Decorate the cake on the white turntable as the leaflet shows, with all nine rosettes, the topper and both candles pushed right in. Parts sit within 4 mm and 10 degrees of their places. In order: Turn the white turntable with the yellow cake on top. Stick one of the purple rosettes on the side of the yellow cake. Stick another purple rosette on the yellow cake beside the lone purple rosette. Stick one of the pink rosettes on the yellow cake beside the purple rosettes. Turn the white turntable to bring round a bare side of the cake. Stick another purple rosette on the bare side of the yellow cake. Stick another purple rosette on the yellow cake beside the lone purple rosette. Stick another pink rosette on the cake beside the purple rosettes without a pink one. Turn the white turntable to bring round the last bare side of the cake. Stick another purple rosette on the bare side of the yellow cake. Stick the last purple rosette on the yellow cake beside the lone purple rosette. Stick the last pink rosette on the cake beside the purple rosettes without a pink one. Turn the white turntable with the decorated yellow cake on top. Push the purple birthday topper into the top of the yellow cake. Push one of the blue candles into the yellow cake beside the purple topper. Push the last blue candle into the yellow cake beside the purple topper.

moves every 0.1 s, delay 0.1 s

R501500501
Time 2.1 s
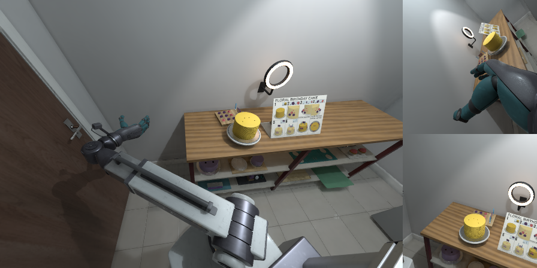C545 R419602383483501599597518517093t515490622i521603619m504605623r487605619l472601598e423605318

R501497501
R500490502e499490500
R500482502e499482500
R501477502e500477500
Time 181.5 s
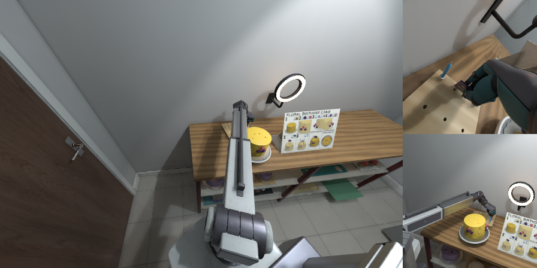C545 R596682467506600502595494530004t515538622i524560622m506556623r491531578l482532570e562632430

Ri499495499m499493497r500499496
Rt501512495m499491496r500499496l502499496
Rr500499496l501500496
Rr500499496l501499496
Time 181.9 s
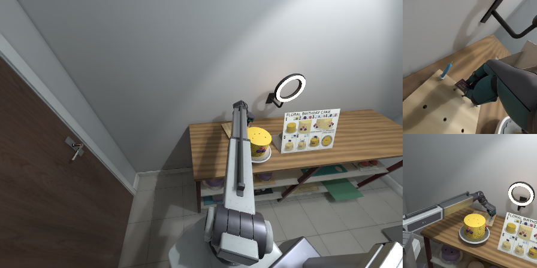C545 R596682467506600502595494530001t515542621i523559622m506557623r492530575l483531566e562632430

Rr500499496l501500496
Rr500499496l501500497
Rr500499496l500500497
Rr500499496l500500498
Rm500490495r500500496
Rr500500496l500501499
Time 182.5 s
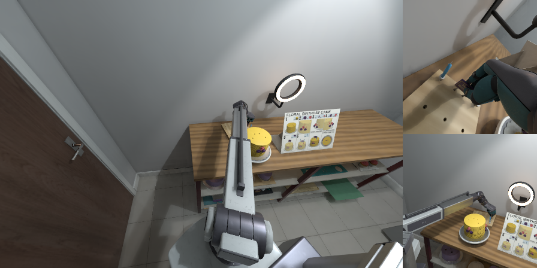C545 R596682467506600502595494530001t515542621i523558622m506556623r492528567l483530558e562632430

hold
hold
R499493500
R498485500r500501497l501500500
R498480500500498500500
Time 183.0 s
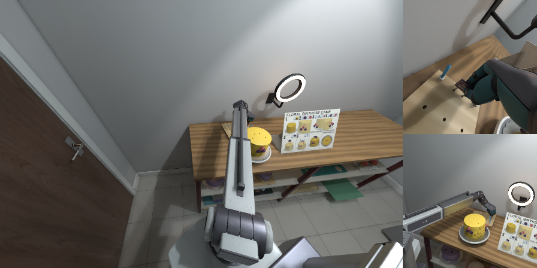C545 R596679467506600502595494530001t515541621i523558622m507556623r492528565l483531557e561629430

R497477499500495500500
R495468496499490500500t500511496m499492496
R493459491499485500500
R492451484499481501500
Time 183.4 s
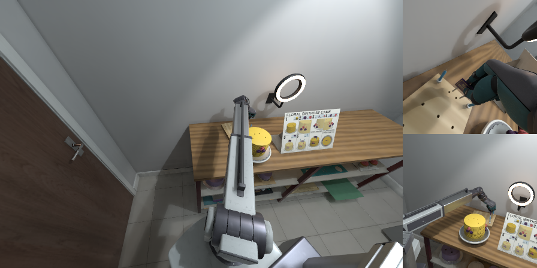C545 R594666465506600502590494543001t516541621i523558622m506555622r492529564l483531556e562618425

R492448476499477501500
R493451468499475501500
R496456462499474501500
R498463457499473501500
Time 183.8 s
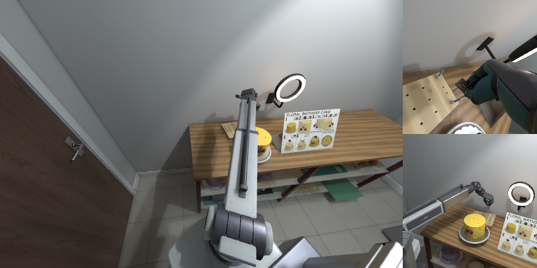C545 R592647454504600502573496568001t516541621i523558622m506555622r492529564l483531556e564604411

R500468452499473501500
R502474447499473501500
R502481444498473501500
R502488442498474501500
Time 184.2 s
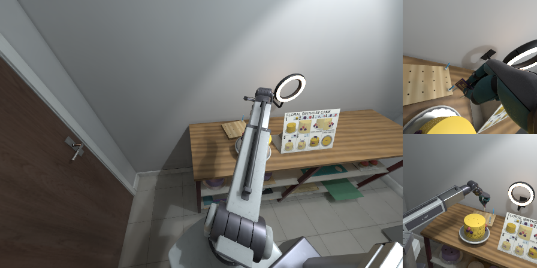C545 R592634430503600502537497593001t516541621i523558622m506555622r492529564l483531556e573590380

R501493442498475501500
R499501450498477501500
R497506459498478502500t499511495i500496499
R497508476498482502500
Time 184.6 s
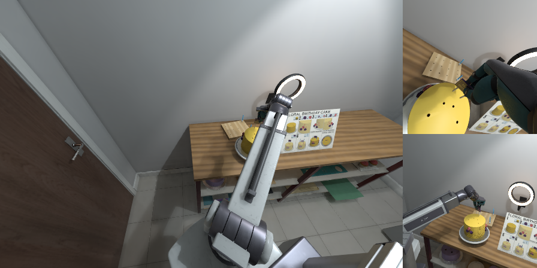C545 R591632411502600501507498600001t516541621i523558622m506555622r492529564l483531556e578590364

R499508489499486501500
R500506497499492501500
R499504500499495501500
hold
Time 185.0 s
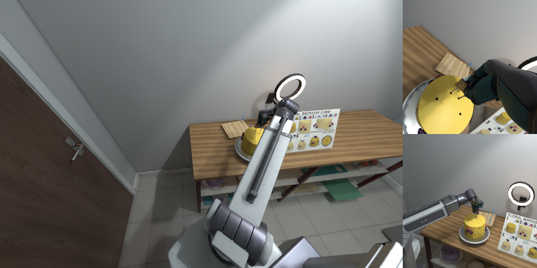C545 R591635406501600501489499599001t515541621i523558622m506555622r492529564l483531556e583592358

hold
hold
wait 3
R500500500500497500500
R501501499501495500500
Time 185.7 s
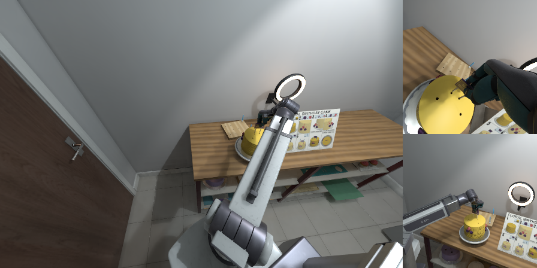C545 R591635406500600500487500599001t515541621i523558622m506555622r492529564l483531556e584592359

R501501499502494500500
R501501500502494501500t499510496
R500501500501495501500
R500500500501496500500
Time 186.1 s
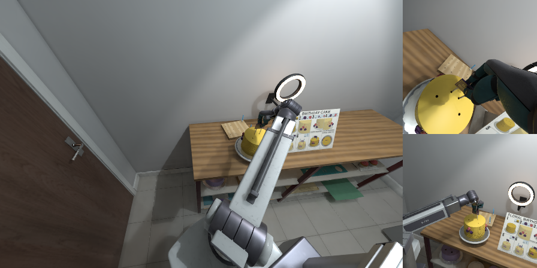C545 R592636405500600503479497598001t515541621i523558622m506555622r492529564l483531556e587593358

hold
hold
hold
R499501501
hold
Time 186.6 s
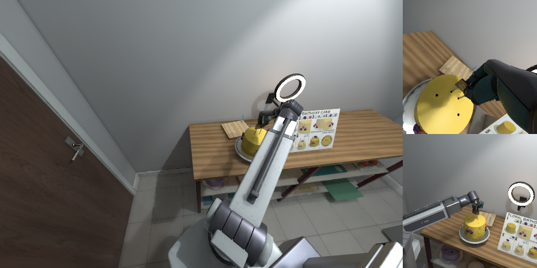C545 R592636405500600503476497597001t515541621i523558622m506555622r492529564l483531556e587593358

R499501501
R499502501
R499503501
hold
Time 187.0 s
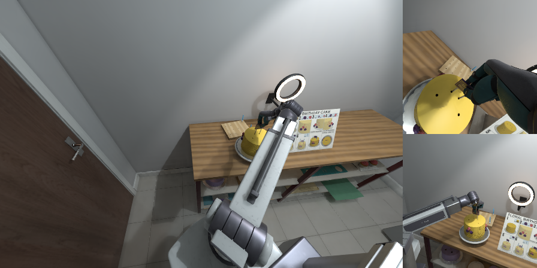C545 R592637405500600503476497597001t515541621i523558622m506555622r492529564l483531556e587594358

R499502501
hold
R499502500
R499502500
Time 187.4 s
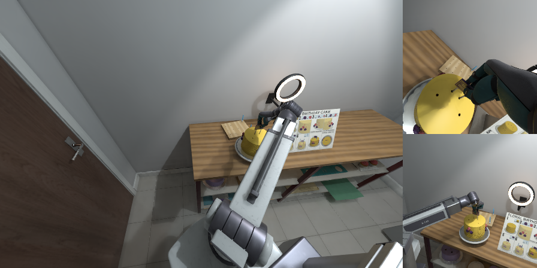C545 R592638405500600503476497597001t515541621i523558622m506555622r492529564l483531556e587595358

R500502501
R500503501
R499504501
R499505500
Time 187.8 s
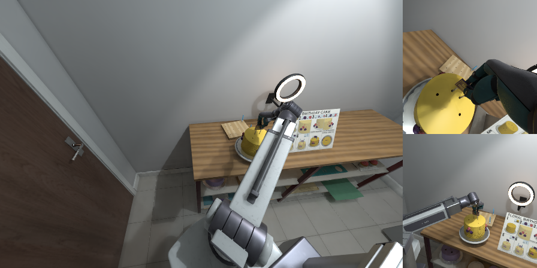C545 R592639405500600503476497597001t515541621i523558622m506555622r492529564l483531556e587596358

R499505500
R499505501
R499505501
R499506501
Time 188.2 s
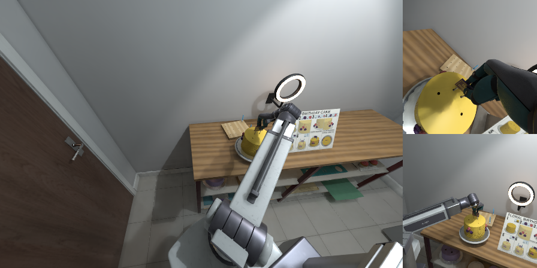C545 R592641405500600503476497597001t515541621i523558622m506555622r492529564l483531556e587597358

R499505501t498509496
R499504501
R499503500
R499503500
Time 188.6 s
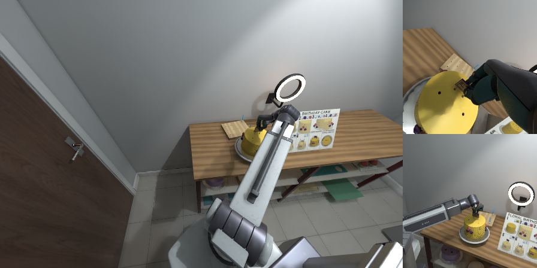C545 R592643405500600503476497597001t515541621i523558622m506555622r492529564l483531556e587599358

R499502501
R499502501
R499502501
hold
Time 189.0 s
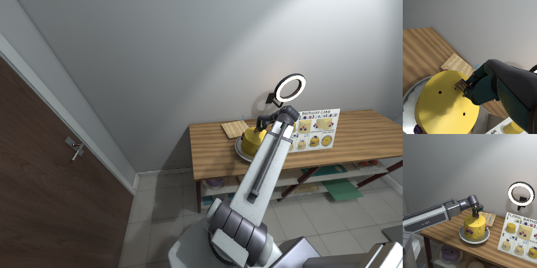C545 R592644405500600503476497597001t515541621i523558622m506555622r492529564l483531556e587600358

R499500501
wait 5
Rt500505498i500498499m500496498r500500499
Rt500501500i500499500m500501500r500500499l500500499
Rt500499500i500501500r499500500l499500500
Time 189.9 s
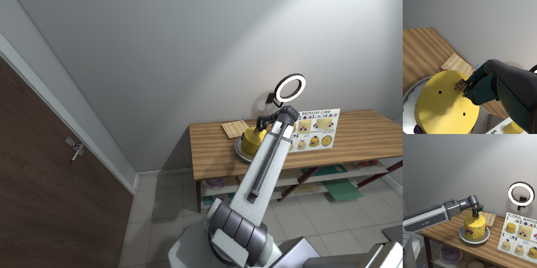C545 R592644405500600503476497597001t515541621i523558622m506555622r492529564l483531556e587600358

Rr499500500l500500501
Rt500499500i500501501m500501500r500500501l501500501
Rt500499500r501500500l501500500
Rt500495500i500505501m500505500l501500501
Rt500491500i500508501m500508500r500500503l500499505
Ri500506500r499501510l500500509
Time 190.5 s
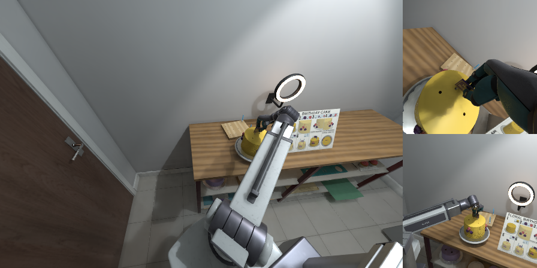C545 R592644405500600503476497597007t515537622i524561623m506559623r493529565l483531556e587600358

Ri500502500m500504500l500500508
Rt500498500m500502500l499502508
Rr500501503
Rr500501503l500502505
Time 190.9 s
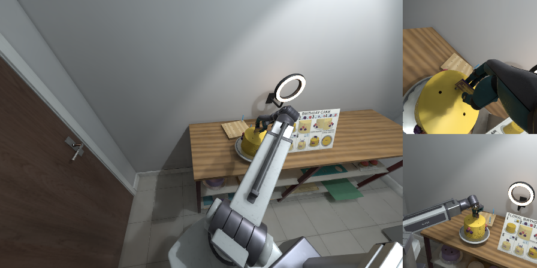C545 R592644405500600503476497597021t515530622i524566623m506566623r492530574l483531566e587600358

Rl500501502
Rl500500502
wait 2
R499493500t500496500i500503500m500503500r499500500
R499485501
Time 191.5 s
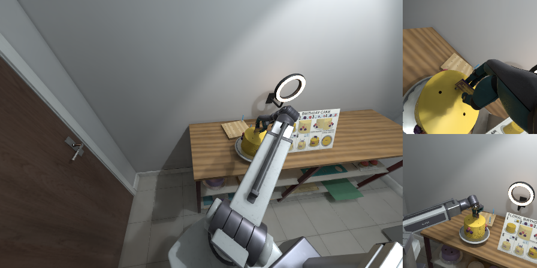C545 R592644405500600503476497597021t515530622i524566623m506566623r492531578l482532570e587600358

R500479503500503500500
R501478509499506500500
R505484524499511499500
R510493541499516498500
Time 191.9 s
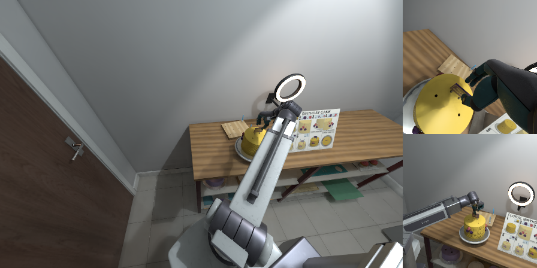C545 R592636407500600503481497598028t515526622i524569623m507569623r491531578l481532570e587593359

R515510551498521497500
R517526553498525496500
R517539549499526496500
R516546543499527495500
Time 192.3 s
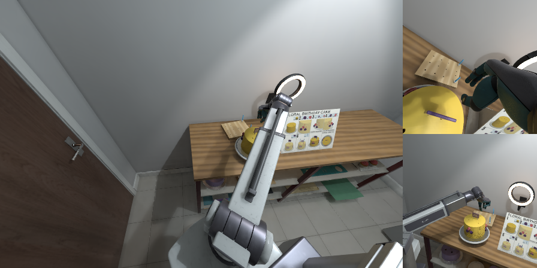C545 R599640425503600499509501600028t515526622i524569623m506569623r491531578l481532570e585595377

R514553538499528495500
R511556532499528495500
R507559526499527495500
R502557520498524495500
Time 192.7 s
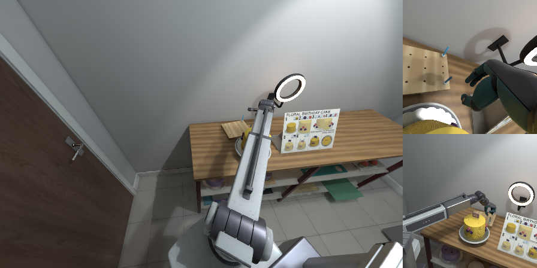C545 R606664442507600494552502586028t515526622i524569623m506569623r491531578l481532570e579617399

R496547515499518496500
R492535511500511498500
R492523507500505499500
R494513504
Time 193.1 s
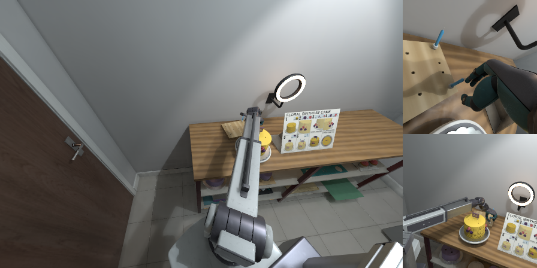C545 R605682448509599490570501572028t515526622i524569623m506569623r491531578l481532570e574631407

R497506502
hold
R499500501
hold
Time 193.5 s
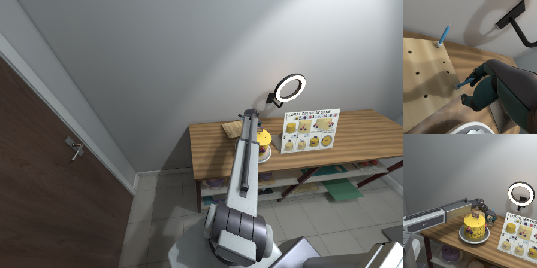C545 R604684449509599490570500571028t515526622i524569623m506569623r491531578l481532570e573632408

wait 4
R496507503t500504500i500496500m500497500
R493513506t500505500i500494500m500496500
R492515508i500494499m500496500
R493512507t500504500i500494499m500496500
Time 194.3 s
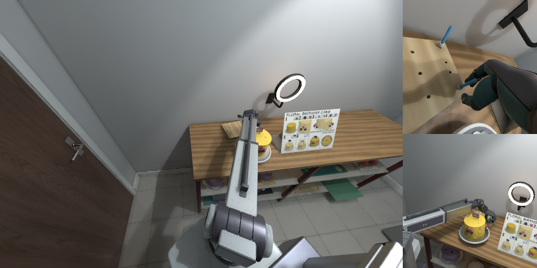C545 R602688450509599490570500571021t515529622i524564623m506566623r491531578l481532570e572636410

R496506504t500504500m500496500
Ri500498500m500496500
Rt500504500i500499500m500495500
Rt500504500i500499500m500495500
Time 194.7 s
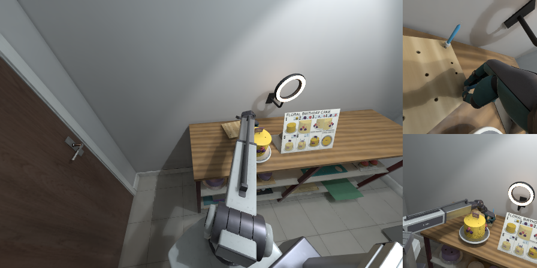C545 R601690452509599490570500571012t515533622i524560622m506561623r491531578l481532570e571637410

Rt500504500i500497499m500495500
Rt500499500i500495499m499500500
Rt500503499i500499500m500499499
Rt501508497i499499500m500497498r500500498l501500499
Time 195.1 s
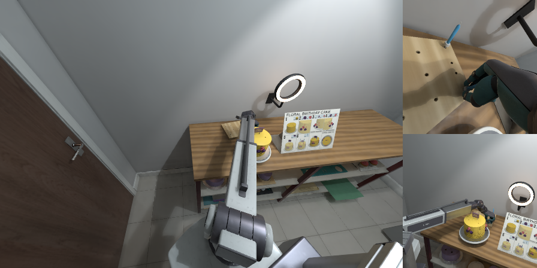C545 R601690452509599490570500571009t515534622i524558622m506558623r491531578l481532570e571637410

Rt501511496m500496498r501499496l502499496
Rt501508497i499497499
R499499501m500496499r500499496l502500496
R499493501t501507498i499495499r500499496l502500496
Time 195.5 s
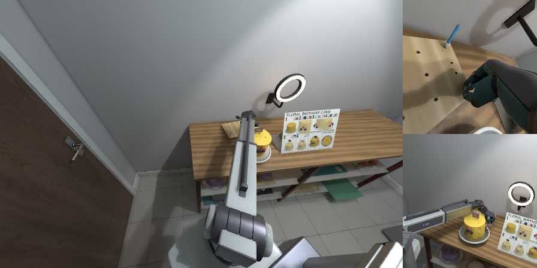C545 R601690452509599490570500571008t515536621i523560622m506558623r492530575l483531566e571637411

R499486500500501499500m500495498r500499496l501500496
R497481500500502499500r500499496l501499496
R495477499500503500500t501508497r500499496l501500496
R490469495500506500500t501509497i500497499r500499496
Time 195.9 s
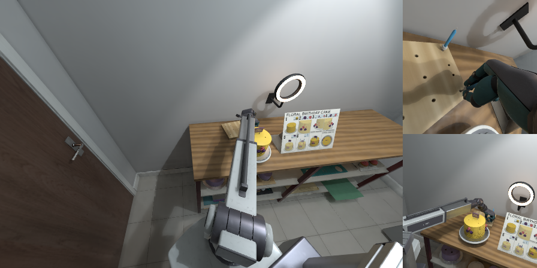C545 R600684452510599490571500570007t515535622i523558622m507557623r492529570l483530561e570631411

R484462490500508500500r500499496l500500498
R478456484500510500500r500500496l500500498
R475452480500512500500t501511496i499496499m499495498
R474452476500513500500
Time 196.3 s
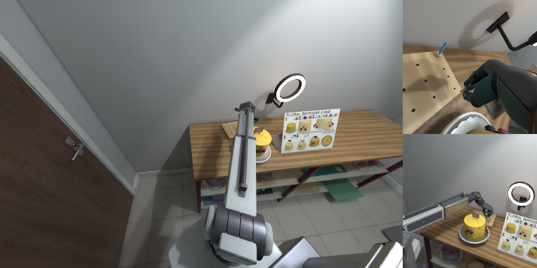C545 R593667446509599490580499560007t515536622i524558622m507557623r492528566l483531557e561616407

R473453473500514500500r500501497
R473456468500514500500
R475460463500515500500
R479464457500516501500
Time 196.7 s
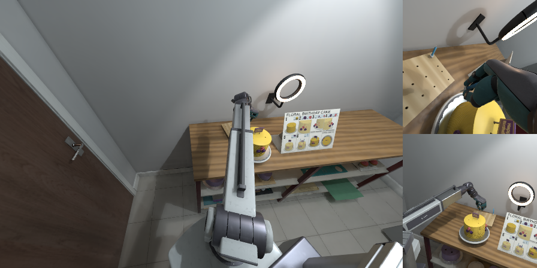C545 R582648434506599490590498543007t515536621i524558622m506557622r492529564l483531557e549600398

R484467453500516501500
R491470449500517500500
R499474448499518500500
R508484449499519501500
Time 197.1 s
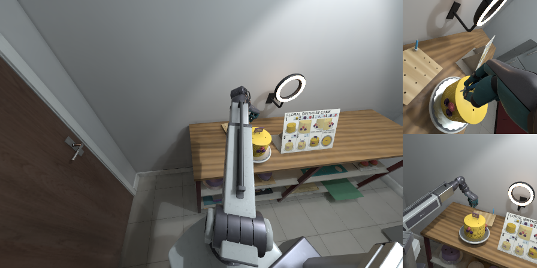C545 R577635416504600491597498523007t515536621i524558622m506557622r492529564l483531557e544592387

R514496453500519500500
R512515469499514500500
R507528485499508500500
R503528496499504500500
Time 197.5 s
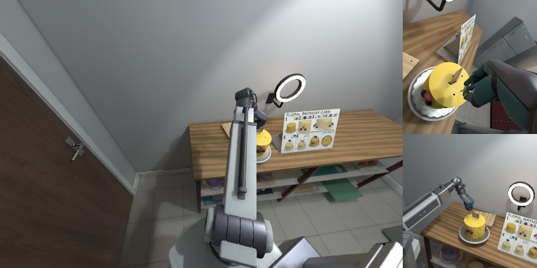C545 R581634397501600491600499499007t515536621i524558622m506557622r492529564l483531557e547591375

R501520500
R500510501
Rt501507498i500497499m500497499
hold
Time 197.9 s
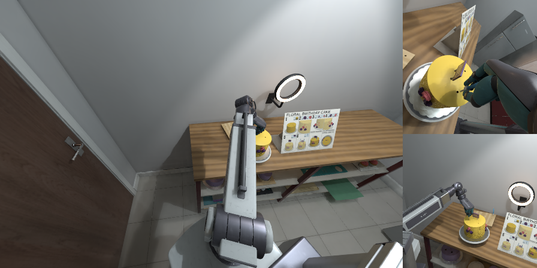C545 R582643396501600491600499495007t515536621i524558622m506557622r492529564l483531557e547598375

Rl500500501
Rr499500499l500500502
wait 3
R499501501
R499503501
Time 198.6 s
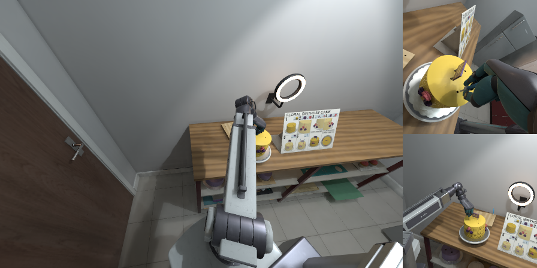C545 R582643396501600491600499495007t515536622i524558622m506557623r492529565l483531557e547598375

R499505501501500500500
R500505501
R500504501
hold
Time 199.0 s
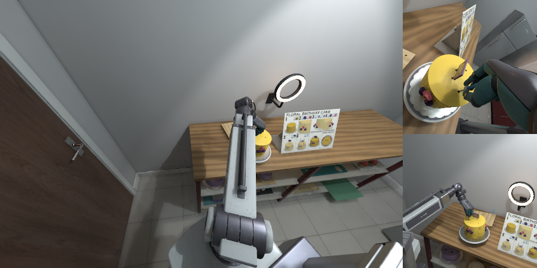C545 R582644396501600492600499495007t515536622i524558622m506557623r492529565l483531557e547599374

R499502501
R499502501
R499502501
R499502501
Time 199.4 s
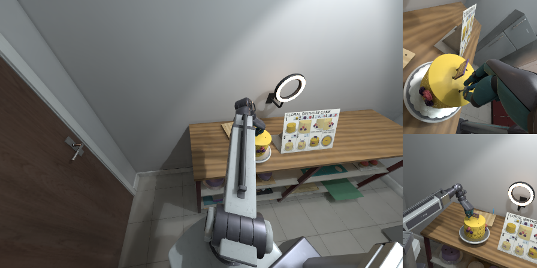C545 R582645396501600492600499495007t515536622i524558622m506557623r492529565l483531557e547600374

R500502501
R500502501
R499503501
R499505501
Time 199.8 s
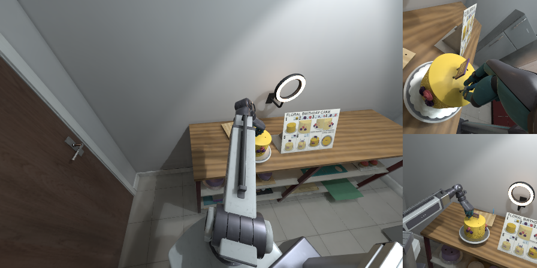C545 R582646396501600492600499495007t515536622i524558622m506557623r492529565l483531557e547601374

R499506501
R499506500
R499505500
R500505501
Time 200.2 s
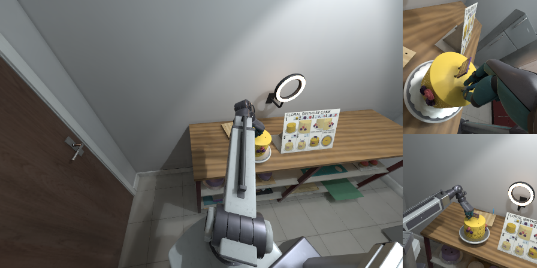C545 R581648396501600492600499495007t515536622i524558622m506557623r492529565l483531557e547603374

R500505501
R499505501
R499503501
R500502501t502507498i499497499m500496498
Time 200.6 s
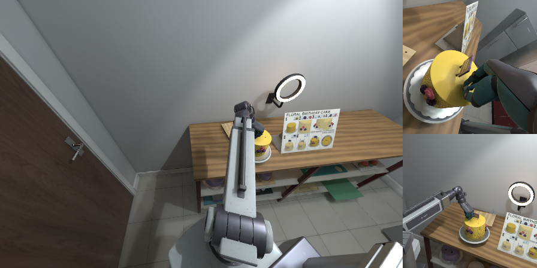C545 R581651396501600492600499495007t515536622i524558622m506557623r492529565l483531557e547605374

R500502501
R499503501
R499503501
hold
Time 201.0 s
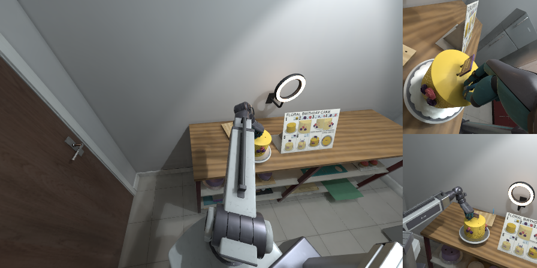C545 R582652396501600492600499495007t515536622i524559622m506557622r492529565l483531557e547606374

R499500501t501508497i499495499
Rt501509497m500496498l501500500
hold
Rr500500498
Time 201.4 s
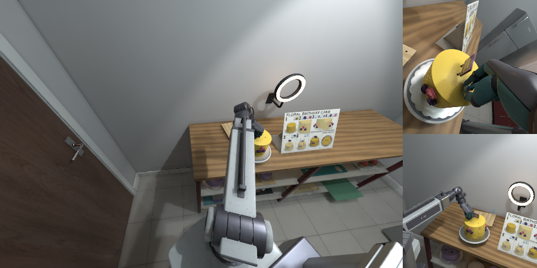C545 R582653398501600492600499497007t516536622i524559622m506557622r492529565l483531557e549606375

hold
hold
Rt501506498i499497499m500497499r500500499
Rt500502500i500499500m500499500r500500499
R500500501t500499500i500501500m500501500r499500500l500500501
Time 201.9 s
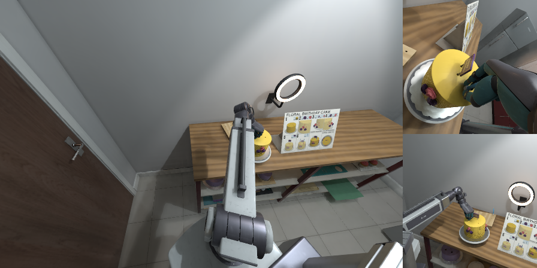C545 R581652396501600492600499495007t516536622i524559622m506557622r492529564l483531557e547605374

Rr499500500l500500501
Rt500499499m500501499r499500500l501500500
Rt500499500i500501500m500501500r500500499l501500500
Rt500496500i500504501m500504500
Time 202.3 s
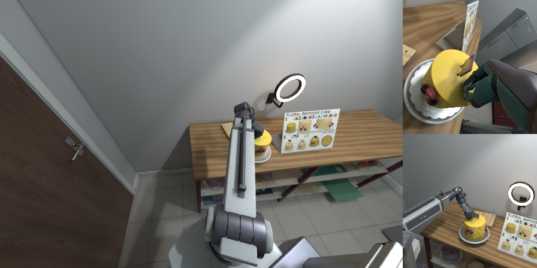C545 R582652396501600492600499495010t515534622i524560622m506559622r492529565l483531557e547605374

Rt500496500i500505501m500504500
Ri500503500
Rt500499500i500502500m500502500r500500503l500500502
Rr500500505l500501508
